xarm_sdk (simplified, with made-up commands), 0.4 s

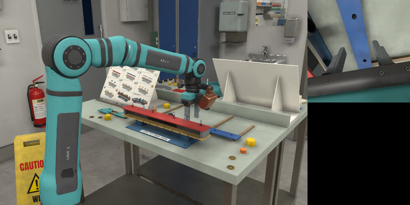R 627 -255 50, -1 0 -100, 97 -26 -1, 60. Base. Camera -461 -635 477, 85 44 -30, 46 -89 -3
arm.set_servo_cartesian([626.8, -254.9, 49.6, -179.6, -0.2, 75.2])
arm.set_gripper_position(466)
base.move(0.0, 0.0, 0.0)

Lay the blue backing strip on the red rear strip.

arm.set_servo_cartesian([626.8, -254.7, 40.2, -179.9, 0.0, 75.1])
base.move(0.0, -0.1, 0.0)
